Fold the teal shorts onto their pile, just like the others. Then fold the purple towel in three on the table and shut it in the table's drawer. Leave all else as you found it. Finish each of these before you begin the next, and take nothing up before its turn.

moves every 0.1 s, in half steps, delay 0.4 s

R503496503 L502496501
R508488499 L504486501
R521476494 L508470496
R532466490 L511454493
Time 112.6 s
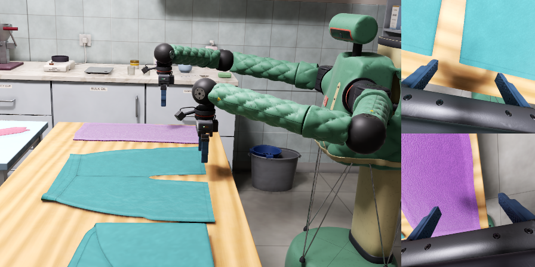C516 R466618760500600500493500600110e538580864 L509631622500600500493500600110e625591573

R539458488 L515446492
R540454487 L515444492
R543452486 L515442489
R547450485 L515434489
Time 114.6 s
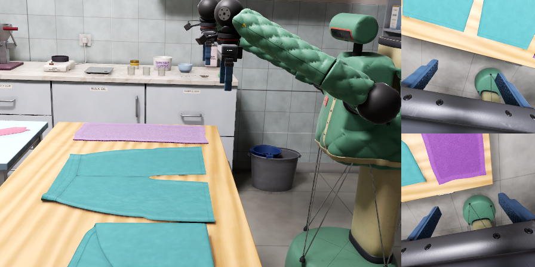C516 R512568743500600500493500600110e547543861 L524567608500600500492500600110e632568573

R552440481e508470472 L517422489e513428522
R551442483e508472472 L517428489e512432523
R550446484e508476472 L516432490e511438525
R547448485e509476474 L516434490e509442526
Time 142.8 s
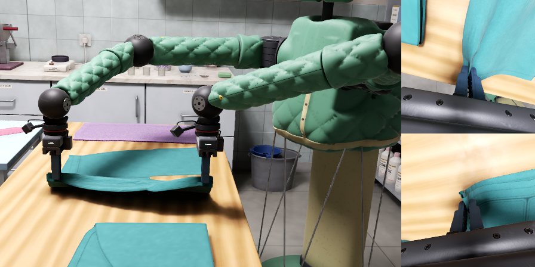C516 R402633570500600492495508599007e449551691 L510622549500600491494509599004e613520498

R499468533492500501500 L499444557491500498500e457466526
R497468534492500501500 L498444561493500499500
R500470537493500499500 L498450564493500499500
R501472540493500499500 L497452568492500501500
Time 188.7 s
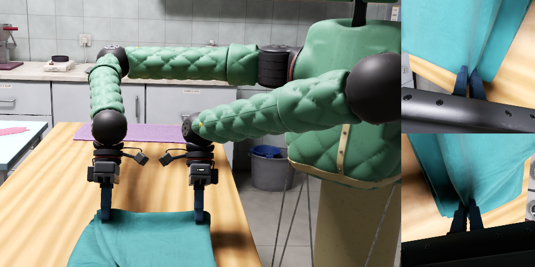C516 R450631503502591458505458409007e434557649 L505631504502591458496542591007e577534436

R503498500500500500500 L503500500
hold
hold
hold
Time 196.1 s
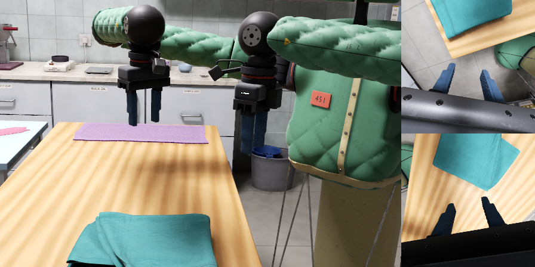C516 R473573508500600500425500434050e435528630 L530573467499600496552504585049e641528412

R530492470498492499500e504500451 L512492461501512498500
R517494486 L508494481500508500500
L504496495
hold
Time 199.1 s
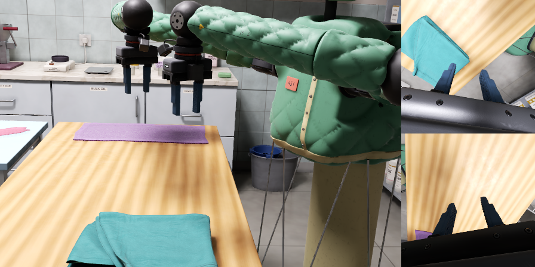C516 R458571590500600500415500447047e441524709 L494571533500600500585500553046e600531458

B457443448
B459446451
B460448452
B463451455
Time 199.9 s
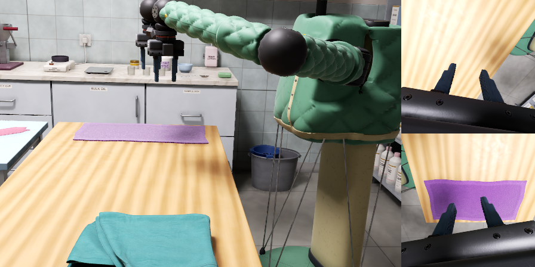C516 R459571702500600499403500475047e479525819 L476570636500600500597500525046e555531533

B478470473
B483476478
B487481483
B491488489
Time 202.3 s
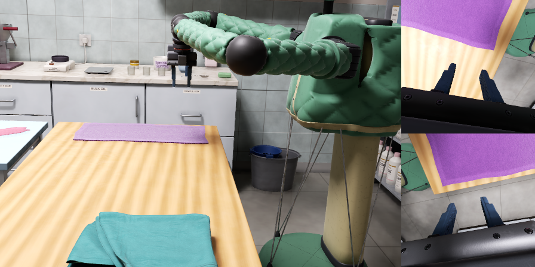C516 R484589763500600500400500494047e520533884 L488589700500600500600500506046e539540585

R538576495e491542495 L534576513e493544505
R535574496e491542492 L532574511e492544504
R535572496500502500500e491542492 L532572511e493540505
R532568496e491540489 L531568510500502500500
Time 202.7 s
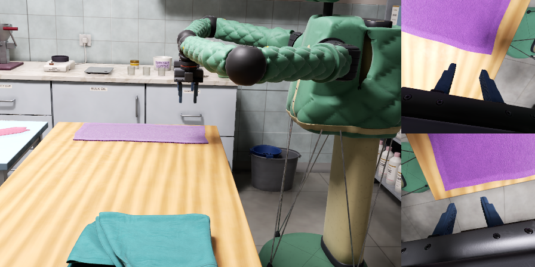C516 R491605762500600500400500495047e520539885 L495605702500600500600500505046e539547584

R532564496 L531564510
R531558497 L528558508
R527552496 L525554508
R521544497 L522546508
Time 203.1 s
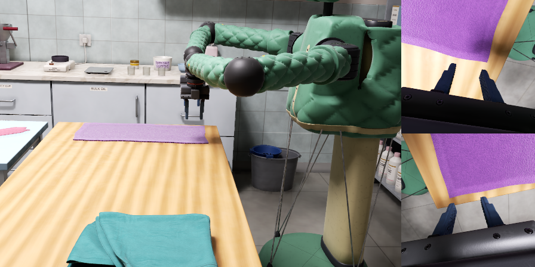C516 R498622762500600500400500496047e519547884 L501622705500600500600500505046e538555585

R518538497 L519538505
R514526499 L510524503
R506516500 L504516501
R503514500500502500500e495506493 L502512501
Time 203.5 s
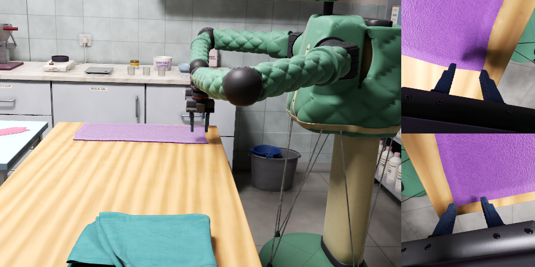C516 R504635761500600500400500496047e518555884 L507635707500600500600500504046e537562586

R503516500 L503516500
R501514498 L503514500
R500510500 L503512500
R502506501
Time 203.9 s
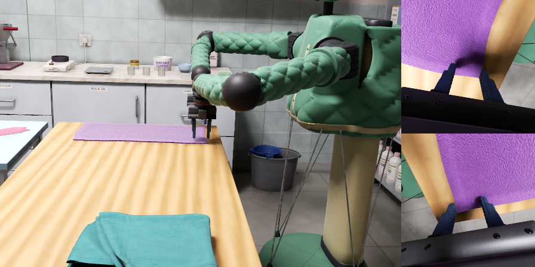C516 R506641761500600500400500496047e517559883 L508641707500600500600500504046e537566586

R502500501500500500497
R503498500
hold
hold
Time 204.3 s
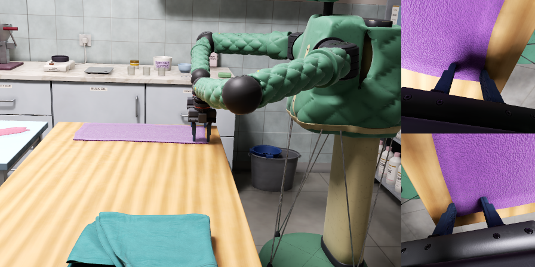C516 R506644761500600500400500496047e517560882 L509644707500600500600500504046e537569587

hold
R497498500 L500500500
R494500500 L497502500
R496504499500500500503 L497504500
R500506500500500500503 L500506500
R500506500500500500503
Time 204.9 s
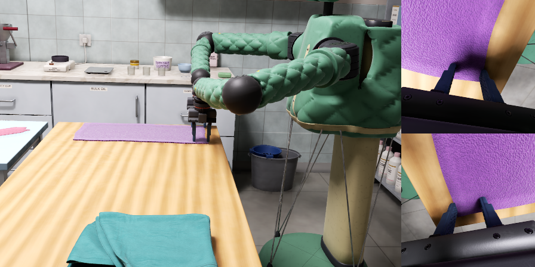C516 R506644761500600500400500496044e517560882 L509644707500600500600500504046e537569587

R500506500500500500495 L500506500500500500496
L498506499
R498506499500500500495 L497506500501500498494
R497506500 L496506499
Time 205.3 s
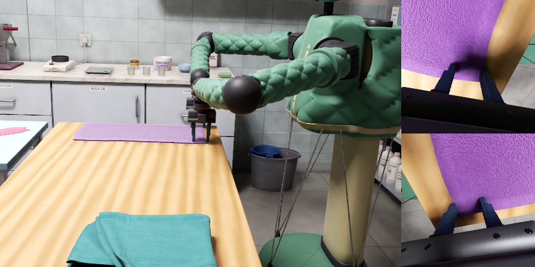C516 R505644761500600500400500496047e517561882 L508644707500600500600500504046e537569587

R497504500500500500496 L496506499500500500496
R494506500 L496506499
R494506500500500500495 L496506499500500500495
L496506499
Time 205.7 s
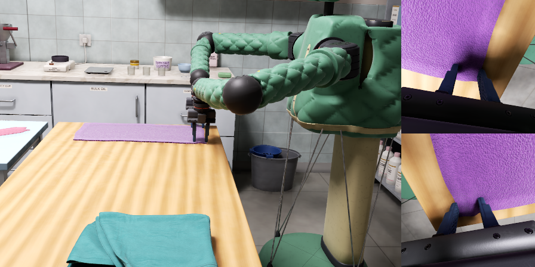C516 R505644760500600500400500496037e517561882 L508644707500600500600500504037e537569587

R497504500500500500496 L496506499498500499495
hold
R497506500500500500495 L497508500500500500496
R494506500 L496506499
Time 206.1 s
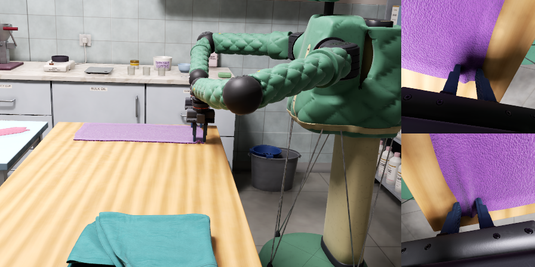C516 R504644760500600500400500496028e517561882 L507644707499600500600501504028e537569587

R496504502500500500496 L497506497500500500495
R497506500 L496506499
R494506500502500501492 L496506499498500499493
R492504501502500501492 L491506498500500500493
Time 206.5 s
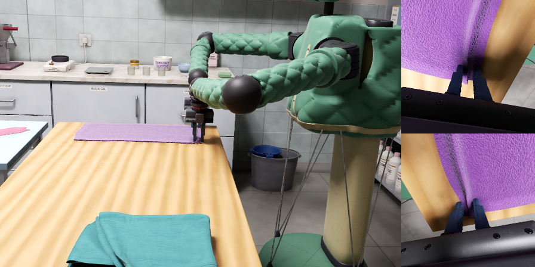C516 R503644760500600500400500496019e517561882 L506644707500600500600500504020e537569587

R490504499 L490506499500500500500
R492506501 L493506499
R496506502500500500500
L498506499
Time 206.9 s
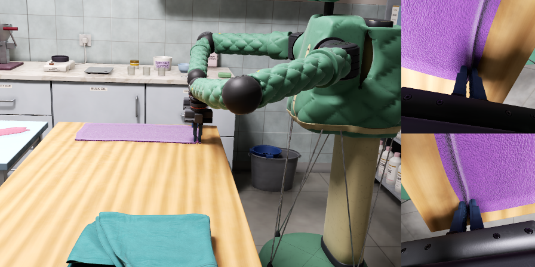C516 R502644760500600500400500496006e516561882 L505644707500600500600500504006e536569587

hold
hold
hold
R492496501 L491498498e494494508
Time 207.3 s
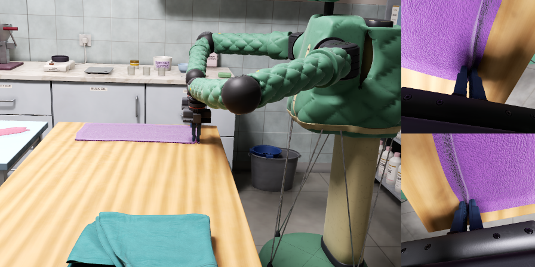C516 R500644760500600500400500496006e516561881 L503644707500600500600500504006e536569588

R482488500 L481488497
R476478501 L476480498
R476470501 L474470499
R474464499 L473462498
R470462498e492478491 L470460498
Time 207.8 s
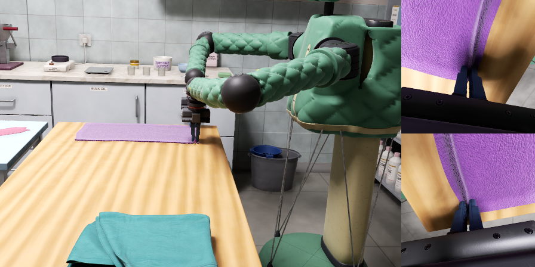C516 R499644760500600500400500496006e516560881 L502644707500600500600500504006e536568588

R467462499 L467462499
R464462499 L464464499
R464462499 L462460499
R462460499 L462458499
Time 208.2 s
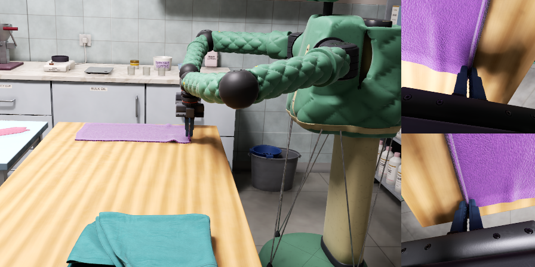C516 R493638760500600500400500496006e516558881 L495638707500600500600500504006e535565588

R464460499 L463460498e488478511
R466460500 L464460499e488480511
R467460499 L466460497
R467462499 L467462499
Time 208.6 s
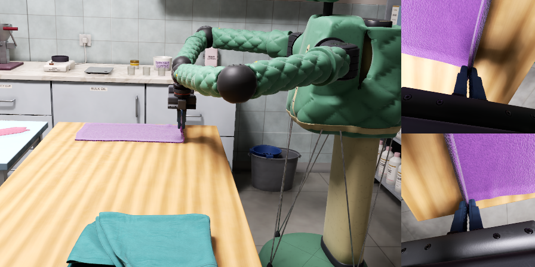C516 R484630760500600500400500496006e515553880 L487630706500600500600500504006e533561590

R470466498e490486487 L469464497
R472470500 L473470498
R477472499 L477474499
R482480500 L483480499
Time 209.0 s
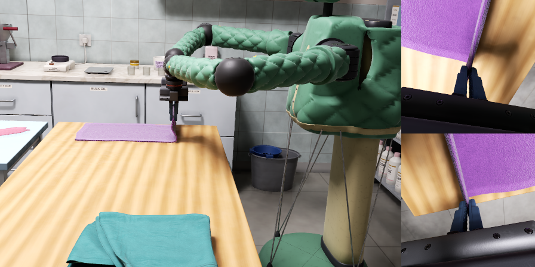C516 R476622760500600500400500496006e514549879 L479622706500600500600500504006e532556591

R482492500 L483492499
R484506500 L484506500
R484516500 L483516499
R480518499 L480520499
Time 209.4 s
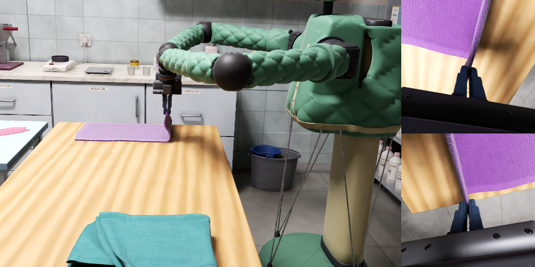C516 R470616759500600500400500496006e513546877 L473616706500600500600500504006e530553593

R479520498 L479522498
R477522499 L476522498
R474524499 L474524499
R474526499e485516477 L473526498
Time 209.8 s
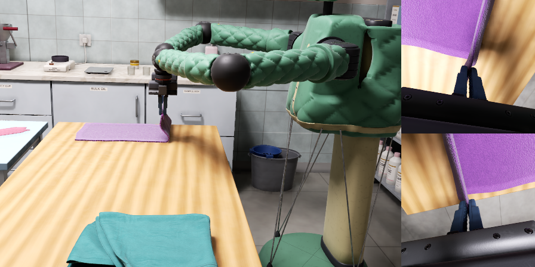C516 R466618759500600500400500496006e513547876 L469618706500600500600500504006e529553595

R472526500e485512477 L473526498
R472528500 L470528498
R470528498 L470528498
R470528498 L470526498
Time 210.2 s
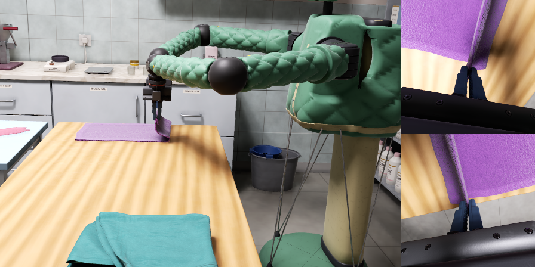C516 R460624759500600500400500496006e511550874 L463624705500600500600500504006e527557597

R472526500 L472526500
R472524500 L472526500
R474524499 L474524499
R476524498 L476522498
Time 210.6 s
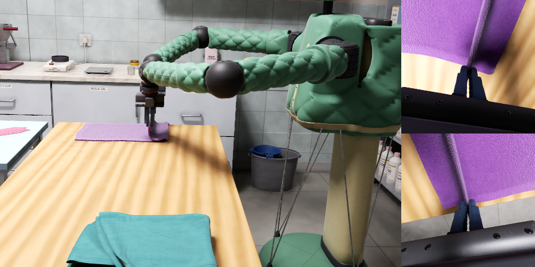C516 R453631759500600500400500496006e509552871 L456630705500600500600500504006e525560600

R477520499 L477522499
R480516499 L480520499e484514526
R482516500e488516477 L483516499
R487514500e488512477 L486510498
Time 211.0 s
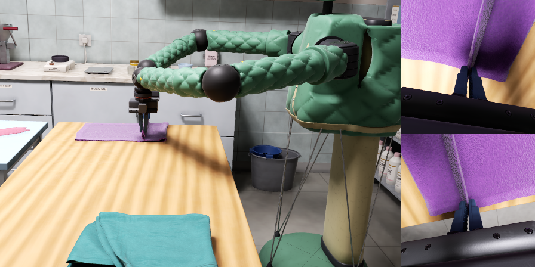C516 R447637758500600500400500496006e507556868 L449637705500600500600500504006e523563603

R493504499 L493506499
hold
R503498500
hold
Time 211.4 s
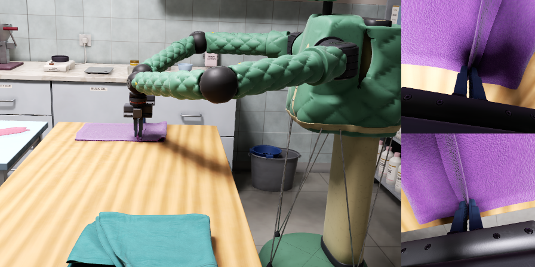C516 R442641758500600500400500496006e506558865 L445641705500600500600500504006e522565605

hold
hold
R502498501
hold
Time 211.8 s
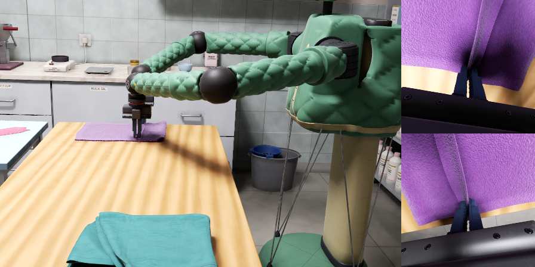C516 R442642758500600500400500496006e505558864 L444642705500600500600500504006e521565606

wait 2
R499498504 L499498502
R496498507 L496498505
R494498508 L494498508
R495498506500500500510 L495498506500500500509
R496498505 L495498503
R496498502500500500514 L496498499500500500514
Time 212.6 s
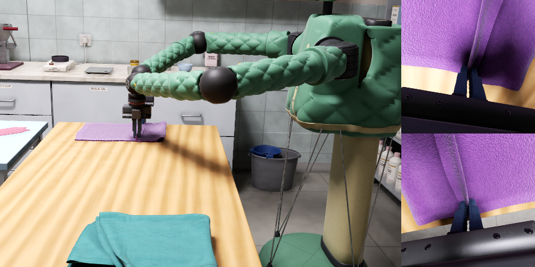C516 R441642759500600500400500496006e506558865 L444642705500600500600500504006e521565606

R496500499 L496500499
R496500499502500501504 L496500499499500502504
R494500500 L496500499
R493498499 L496500499
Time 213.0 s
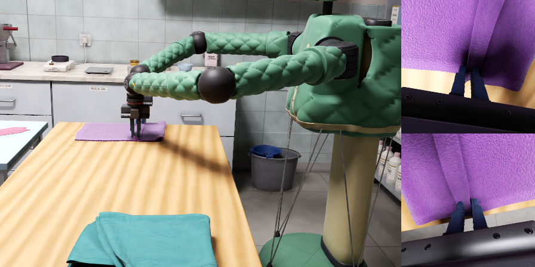C516 R440642760500600500400500496016e506559865 L442642706500600500600500504015e520566608

R490498499 L490500499
R486498498 L483498499
R477498499 L477498499
R473498498 L474498499
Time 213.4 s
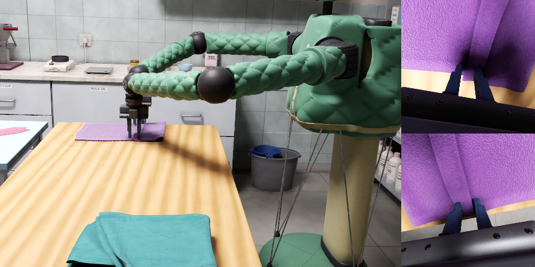C516 R439642760500600500400500496024e505559864 L441642706500600500600500504024e519566609

R472498500 L472498500
R469498500 L469498497
R467498499e486506467 L469498497e483504530
R469498497 L469498497
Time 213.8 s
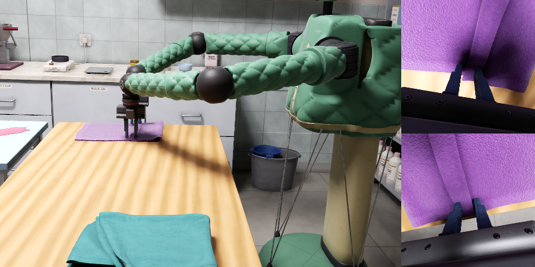C516 R435642760500600500400500496024e504559862 L437642706500600500600500504024e518566611

R470496498 L470498498
R473498498 L473498498
R477498499 L476498498
R480496499500500500504 L480496499502500501504
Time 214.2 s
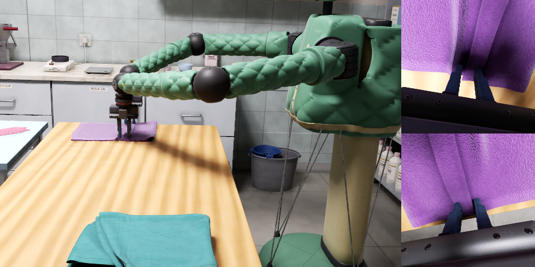C516 R428643759500600500400500496024e503560858 L430642706500600500600500504024e516566614

R480484499 L480484499
R476470498499500502508 L476470498500500500507
R470456496 L470458498
R464450496502500501503e482484456 L466450497499500502504
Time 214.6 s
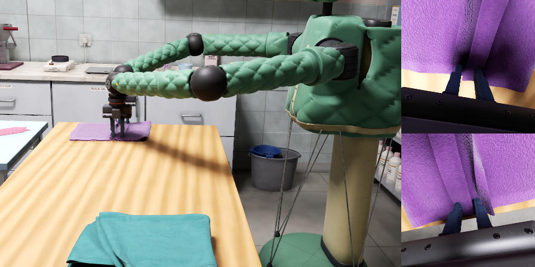C516 R421643759500600500400500496024e501560855 L424642705500600500600500504024e514566618

R463446495 L461446496
R459442496500500500504 L458442494500500500504e481482544
R457442495 L457440495e480480549
R454440495500500500504 L456440497500500500503e478482554
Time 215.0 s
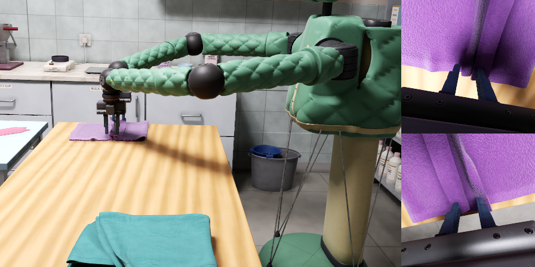C516 R415637759500600500400500496032e500559852 L418637705501600500600499504031e512565621

R460444495 L461446496e478488554
R463446495500500503503 L463448495500500503504e480490551
R469456497 L469454497
R474460497 L475462495
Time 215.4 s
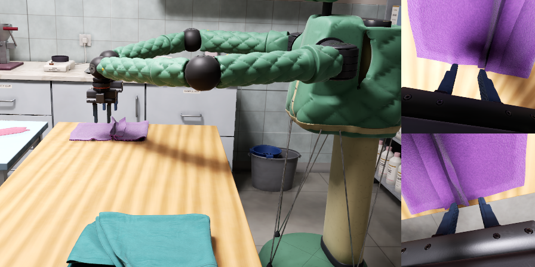C516 R406626758501600500400501496039e497553846 L408626704500600500600500504039e509558627

R490484499 L488482498
R496490499 L497490500500500500500
hold
hold
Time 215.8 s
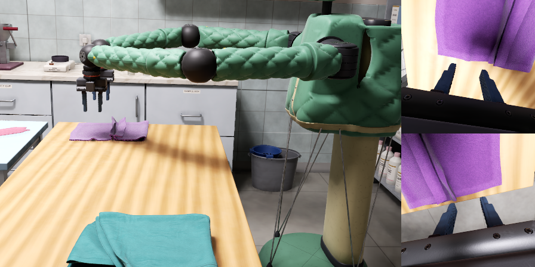C516 R398616757500600500400500496046e495547839 L400616703500600500600500504046e507553633

hold
hold
R503494500 L503496500
hold
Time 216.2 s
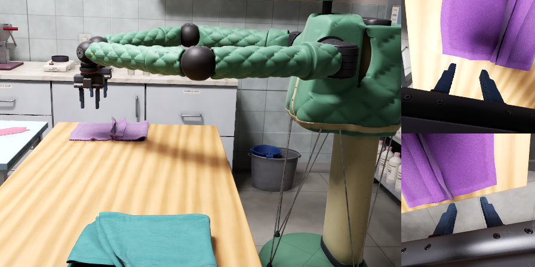C516 R395613757500600500400500496046e495547837 L398613703500600500600500504046e506553635

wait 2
R520506498500500500496 L519506503500500500496
R537516500500500500493 L537514505500500500493
R550522500 L549522507
R555524499500500500496 L555526507500500500492
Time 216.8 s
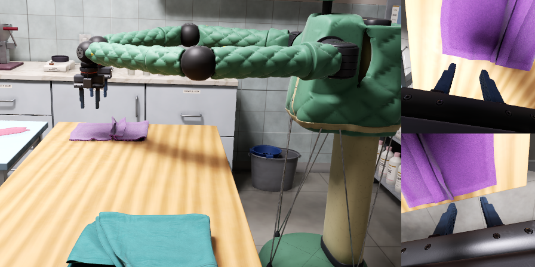C516 R395613757500600500400500496046e495547837 L398613703500600500600500504046e506553635

R561530499e506522518 L562530507e508526481
R565534500500500500497e506520518 L566534508500500500496e512526476
R568534500e505522522 L568534510e508524481
R571536500500500497496e507526519 L569536508501500498496
